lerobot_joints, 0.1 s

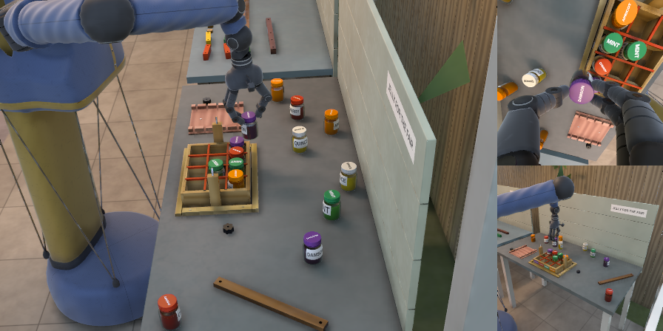R joints 112 35 -115 114 -67 12 -42, 704 -128 193, 2 9 -100, -87 -48 -6, 36, tips 0 -29 176, 15 29 178, -15 29 178. Torso joints 694. Base. Camera 1214 -1734 1185, -25 78 -58, 96 27 -6
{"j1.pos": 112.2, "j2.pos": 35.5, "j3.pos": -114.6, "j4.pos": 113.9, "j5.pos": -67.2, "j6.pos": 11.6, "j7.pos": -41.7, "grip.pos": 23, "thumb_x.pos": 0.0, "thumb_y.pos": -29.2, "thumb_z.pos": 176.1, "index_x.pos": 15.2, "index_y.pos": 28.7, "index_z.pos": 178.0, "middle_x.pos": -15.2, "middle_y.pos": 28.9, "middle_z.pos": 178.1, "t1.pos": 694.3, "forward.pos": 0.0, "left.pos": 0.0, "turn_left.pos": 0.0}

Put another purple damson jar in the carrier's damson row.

{"j1.pos": 113.2, "j2.pos": 37.0, "j3.pos": -114.5, "j4.pos": 119.2, "j5.pos": -67.2, "j6.pos": 12.2, "j7.pos": -47.6, "grip.pos": 14, "thumb_x.pos": 0.0, "thumb_y.pos": -16.5, "thumb_z.pos": 172.4, "index_x.pos": 15.2, "index_y.pos": 18.1, "index_z.pos": 175.2, "middle_x.pos": -15.2, "middle_y.pos": 18.2, "middle_z.pos": 175.4, "t1.pos": 694.9, "forward.pos": -0.1, "left.pos": 0.1, "turn_left.pos": 0.0}
